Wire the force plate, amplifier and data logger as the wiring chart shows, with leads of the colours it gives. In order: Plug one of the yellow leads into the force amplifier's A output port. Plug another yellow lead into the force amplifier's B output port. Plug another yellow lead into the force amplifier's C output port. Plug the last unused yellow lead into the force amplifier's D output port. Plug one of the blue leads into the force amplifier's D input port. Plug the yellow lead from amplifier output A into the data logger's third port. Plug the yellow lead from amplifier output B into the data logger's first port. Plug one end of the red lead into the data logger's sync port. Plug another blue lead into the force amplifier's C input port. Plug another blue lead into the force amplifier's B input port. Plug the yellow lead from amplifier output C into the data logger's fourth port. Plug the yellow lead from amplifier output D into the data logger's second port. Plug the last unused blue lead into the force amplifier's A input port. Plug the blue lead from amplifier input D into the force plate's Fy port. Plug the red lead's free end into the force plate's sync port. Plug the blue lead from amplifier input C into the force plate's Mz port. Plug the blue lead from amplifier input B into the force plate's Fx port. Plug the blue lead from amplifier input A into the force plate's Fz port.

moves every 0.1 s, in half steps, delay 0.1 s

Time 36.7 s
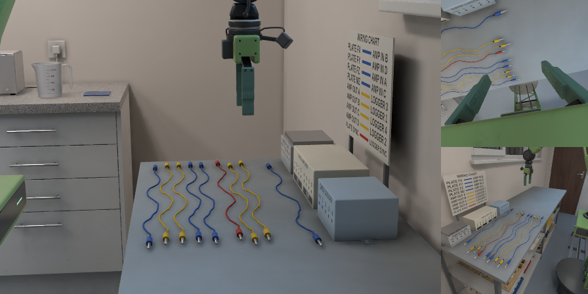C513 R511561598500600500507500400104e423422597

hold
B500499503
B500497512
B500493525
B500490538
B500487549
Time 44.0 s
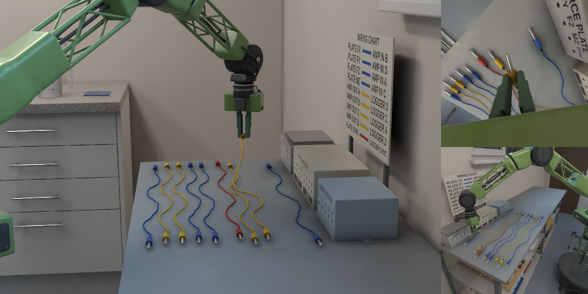C513 R518613765500600499593500463012e451494690

R525502367498556503500
R525504367497558501500
R524502366497558501500
R524504366499558502500
R525506367499558502500
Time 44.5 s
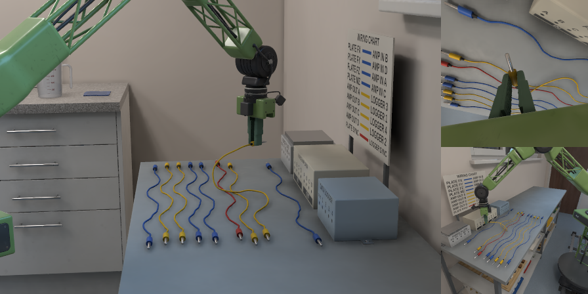C513 R524613730498600498561500421012e457479670

R528512371499556502500
R535532385499556502500
R540556404499554502500
R538566444498536503500
R529556481499516502500
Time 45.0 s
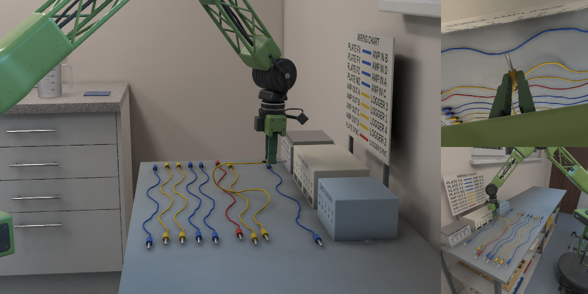C513 R533620698496600500513500401012e467475653

R514534500
hold
hold
hold
hold
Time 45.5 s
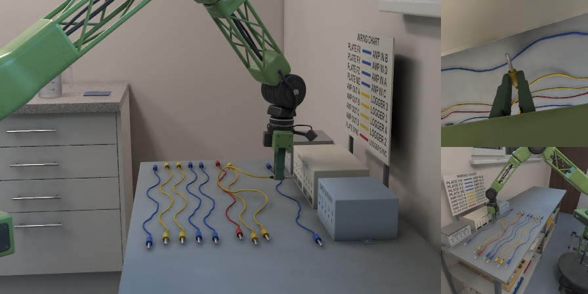C513 R537627695495600500506500400012e472481653

hold
hold
hold
hold
hold
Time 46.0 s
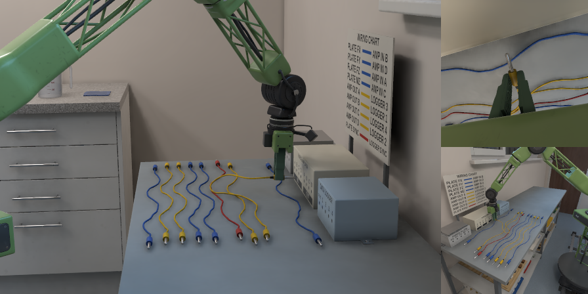C513 R537628695495600500506500400012e472481653

hold
hold
R508508498
R518516497
R523516498
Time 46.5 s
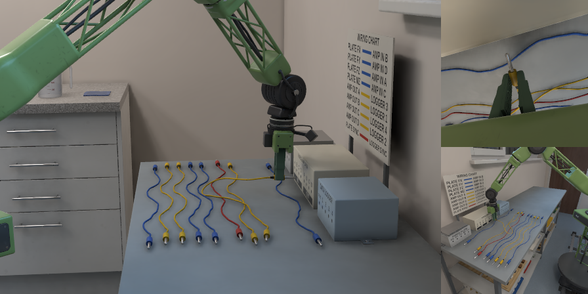C513 R537628695495600500506500400012e473482653

R520510498
R514502500
R513500501
R521500501
R532500502
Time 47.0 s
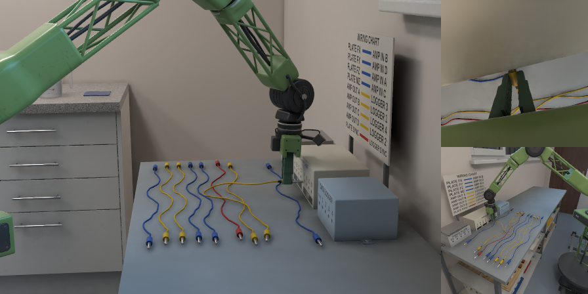C513 R542630695495600500506500400012e476485653

R543502504
R544502502
R538502503
R525500502
R509500501
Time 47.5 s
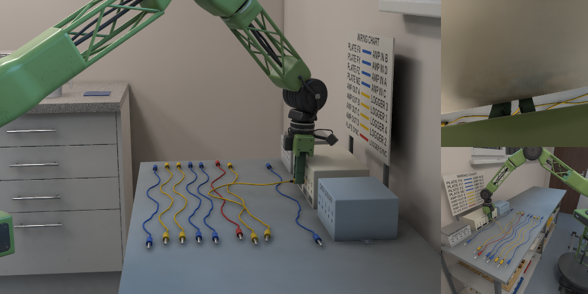C513 R550630696495600499506500400012e479490653

R500500500
hold
R500500500
hold
hold
R501500498500500500511
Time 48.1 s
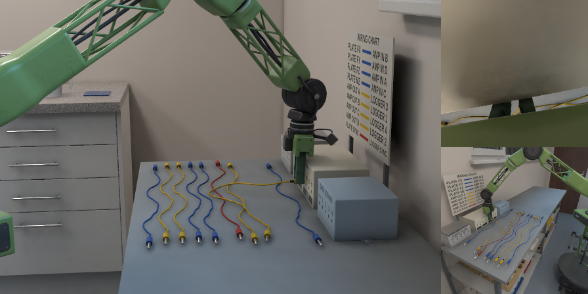C513 R550630696495600500506500400012e479490653

hold
hold
hold
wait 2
R492478502500498500500
R483456508500492500500
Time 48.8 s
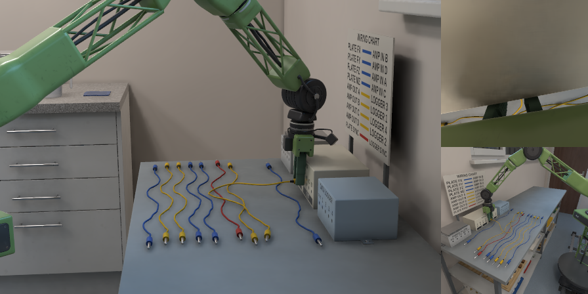C513 R550630696496600500507500400024e479490653

R465448537500474500500
R452460569500456500500
R447476592501446498500
R446488596501444498500
R447500599500444500500
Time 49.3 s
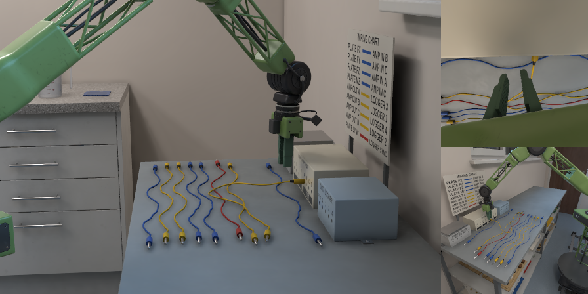C513 R541620708497600499534500406024e470483659

R447502602500444500500
R447498602501444498500
R447500602501444498500
R447500602503444499500
R447502602503446499500
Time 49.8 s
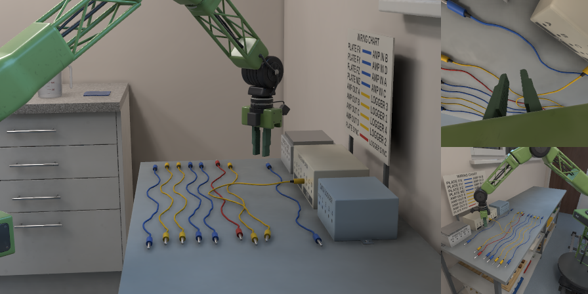C513 R526620735499600498577500436024e460486675

R447504599503446499500
R447508599503444499500
R450518597503446499500
R452532590501448498500
R463540566500458500500
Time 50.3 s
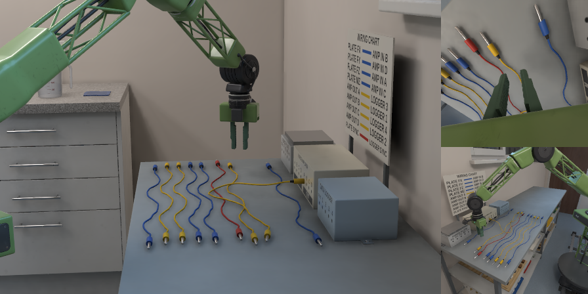C513 R512621762500600499598500482024e450493690

R476536542502470501500
R491522518502484501500
hold
R500500500
hold
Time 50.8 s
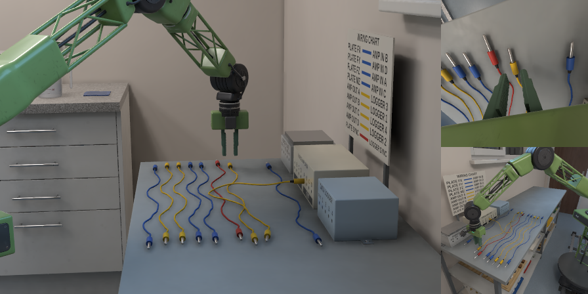C513 R506629772500600499600500506024e447500698

hold
hold
R501516498
R501532498
R501540498
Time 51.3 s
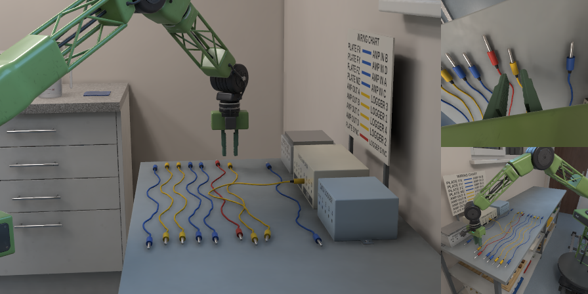C513 R507630772500600500600500506024e448500698

R501534498
R500526500
R500520500503500499500
hold
R500502500500500500500
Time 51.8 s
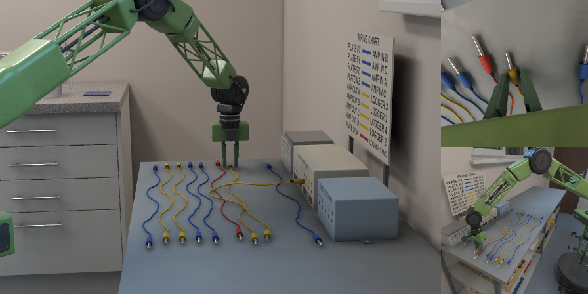C513 R507638772500600500600500506024e449505700

hold
R500502500500500500476
hold
hold
hold
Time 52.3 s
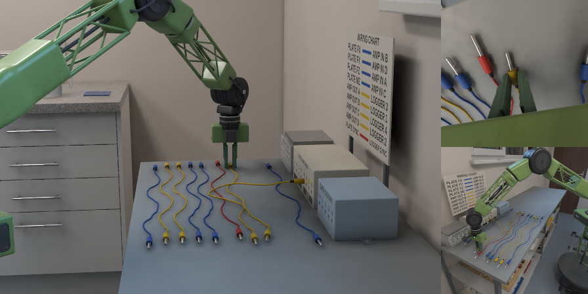C513 R507639771500600500600500506013e450505700

hold
hold
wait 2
R500474500500504500500
R501444498500510500500
R504408490500526500500
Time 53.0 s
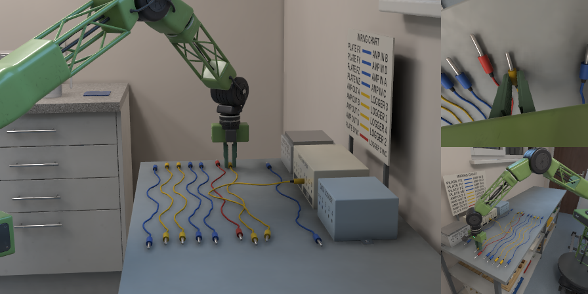C513 R507637771500600500600500505012e449504699

R508392477500542500500
R517402444500548500500
R527428413499550502500
R536464390499552502500
R538486380499552502500
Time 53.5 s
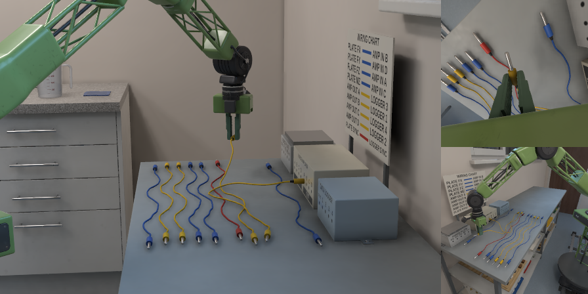C513 R510614760500600501595500469012e447486687

R538498377500550500500
R538504377498550499500
R538504377497552501500
R540504378499552502500
R540502378500550500500
